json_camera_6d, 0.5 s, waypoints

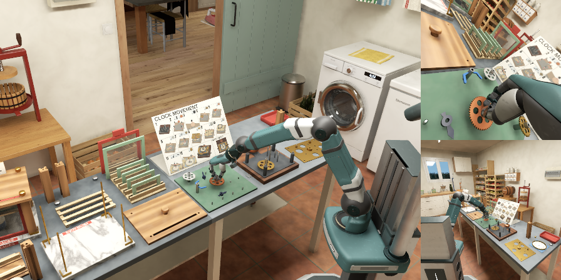R 31 172 1847, -3 85 53, -89 -27 38, 5, tips 15 36 124, 21 55 126, 4 56 126. Base. Camera 1186, 3 -85 -53
{"arm": {"position": [0.031, 0.172, 1.847], "rotation": [-0.459, 0.457, -0.762, -0.888, -0.266, 0.375], "gripper": 0.005, "thumb": [0.015, 0.036, 0.124], "index": [0.021, 0.055, 0.126], "middle": [0.004, 0.056, 0.126]}, "base": [0.000, 0.000, 0.000]}

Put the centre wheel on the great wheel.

{"arm": {"position": [0.090, 0.111, 1.853], "rotation": [-0.550, 0.427, -0.718, -0.834, -0.315, 0.452], "gripper": 0.000, "thumb": [0.016, 0.044, 0.122], "index": [0.021, 0.050, 0.124], "middle": [0.004, 0.054, 0.124]}, "base": [0.000, 0.000, 0.000]}
